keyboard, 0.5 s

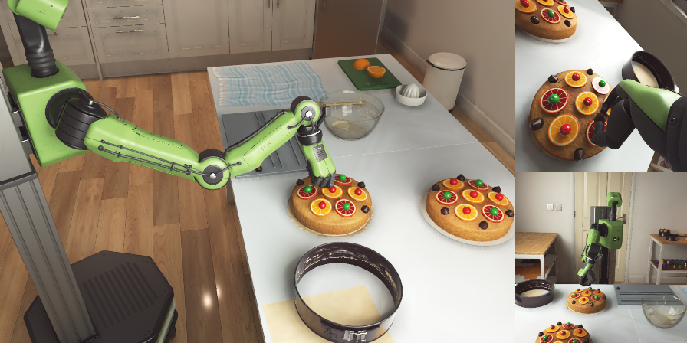R 167 806 1014, -11 96 27, 53 28 -80, 10, tips 17 28 107, 18 60 108, 6 44 66, -10 41 59. Base. Camera 907, 0 61 80, 100 0 0

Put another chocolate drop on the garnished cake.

> d28 f1 s72 i2 e18 x3
